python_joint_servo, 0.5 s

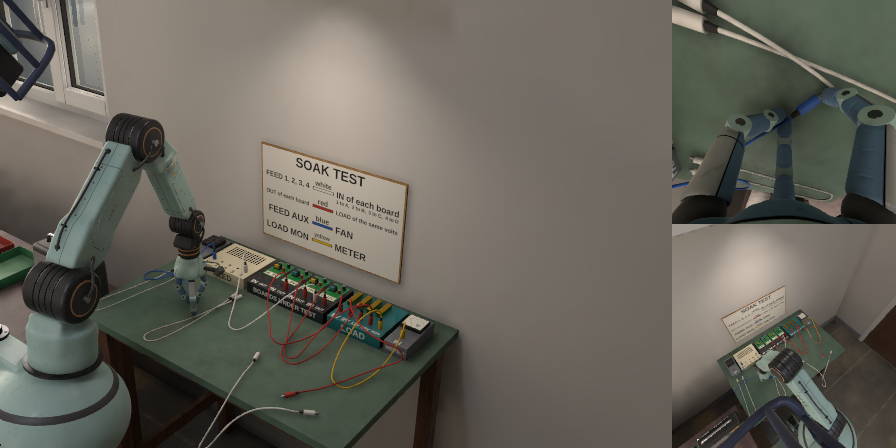R joints -11 32 114 -4 25 -154, 419 91 19, 1 1 -100, -98 21 -1, 31, tips 0 -7 146, 47 27 146, -7 5 146. Torso joints 262. Base. Camera -757 -1201 1131, 74 51 -45, 58 -81 3
arm.servo_j([-0.199, 0.557, 1.993, -0.063, 0.433, -2.681])
arm.gripper.move(0.031)
arm.move_thumb(0.000, -0.007, 0.146)
arm.move_index(0.047, 0.027, 0.146)
arm.move_middle(-0.007, 0.005, 0.146)
torso.move(0.262)
base.move(0.000, 0.000, 0.000)

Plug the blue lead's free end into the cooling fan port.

arm.servo_j([-0.286, 0.671, 1.759, -0.261, 0.828, -2.443])
arm.gripper.move(0.028)
arm.move_middle(-0.006, 0.003, 0.146)
